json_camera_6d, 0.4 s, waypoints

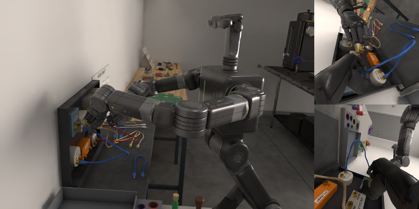R -211 80 1195, -83 52 -17, 37 29 -88, 9, tips 17 30 107, 18 65 108, 6 43 75, -10 40 66, -21 39 60. L -260 114 1102, -52 81 27, -4 29 -96, 0, tips 18 -38 106, 19 -54 108, 7 -45 63, -10 -43 56, -22 -41 51. Base. Camera 1513, 4 -95 -29
{"right": {"position": [-0.211, 0.080, 1.195], "rotation": [0.411, 0.800, 0.437, 0.368, 0.293, -0.882], "gripper": 0.009, "thumb": [0.017, 0.030, 0.107], "index": [0.018, 0.065, 0.108], "middle": [0.006, 0.043, 0.075], "ring": [-0.010, 0.040, 0.066], "little": [-0.021, 0.039, 0.060]}, "left": {"position": [-0.260, 0.114, 1.102], "rotation": [0.855, 0.505, 0.115, -0.043, 0.290, -0.956], "gripper": 0.000, "thumb": [0.018, -0.038, 0.106], "index": [0.019, -0.054, 0.108], "middle": [0.007, -0.045, 0.063], "ring": [-0.010, -0.043, 0.056], "little": [-0.022, -0.041, 0.051]}, "base": [0.000, 0.000, 0.000]}

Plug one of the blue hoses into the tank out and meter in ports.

{"right": {"position": [-0.267, 0.022, 1.176], "rotation": [0.269, 0.843, 0.466, 0.540, 0.268, -0.798], "gripper": 0.009, "thumb": [0.018, 0.029, 0.107], "index": [0.018, 0.065, 0.108], "middle": [0.006, 0.043, 0.075], "ring": [-0.010, 0.040, 0.067], "little": [-0.021, 0.039, 0.060]}, "left": {"position": [-0.261, 0.118, 1.102], "rotation": [0.926, 0.370, 0.077, -0.038, 0.293, -0.955], "gripper": 0.000, "thumb": [0.019, -0.046, 0.102], "index": [0.021, -0.047, 0.104], "middle": [0.007, -0.045, 0.063], "ring": [-0.011, -0.044, 0.055], "little": [-0.021, -0.041, 0.051]}, "base": [0.000, 0.000, 0.000]}
